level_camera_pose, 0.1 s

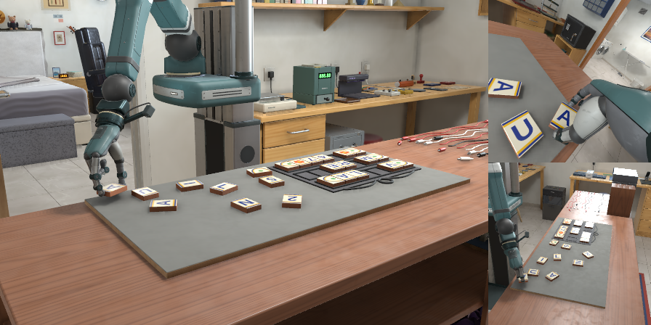R -300 341 1036, 20 97 -11, -48 0 -88, 33, tips 15 13 124, 15 78 125, 7 44 64. Base. Camera 384, 0 27 96, 100 1 0
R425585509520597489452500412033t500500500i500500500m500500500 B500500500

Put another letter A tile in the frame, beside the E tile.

R432582508520597491456500410018t501521497i502480496m500501499
